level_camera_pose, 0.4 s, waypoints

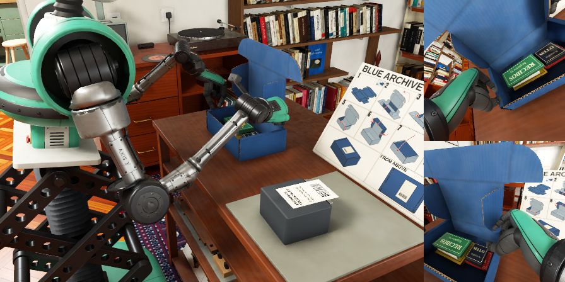R 153 450 1019, -9 74 67, 87 -27 41, 18, tips 15 23 124, 15 69 125, 6 43 74, -10 40 66, -22 39 60. L 3 478 1200, 1 100 0, -92 1 -40, 3, tips 15 -33 124, 16 -60 125, 7 -44 72, -10 -40 64, -21 -39 57. Base. Camera 1298, -1 46 89, 100 2 0
R538613505491574567587473541018t500500500i500500500m500500500r500500500l500500500 L501620550501600500408501460003t500500500i500500500m500500500r500500500l500500500 B500500500

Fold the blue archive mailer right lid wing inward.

R544614516512576564576452543017i501497500 L501623550499600500408499460004t500500501i500499500r500500501l500500501
